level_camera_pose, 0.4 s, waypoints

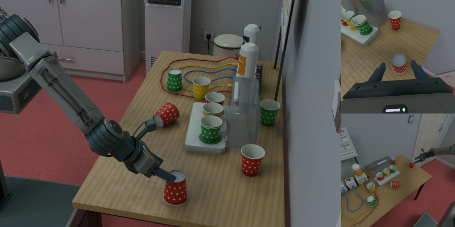R -4 741 890, 64 70 31, 44 -1 -90, 72. Base. Camera 856, 1 53 85, 100 -2 0
R499685473564570531544499410072 B500500500

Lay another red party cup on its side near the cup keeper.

R506697475564570531544499410067
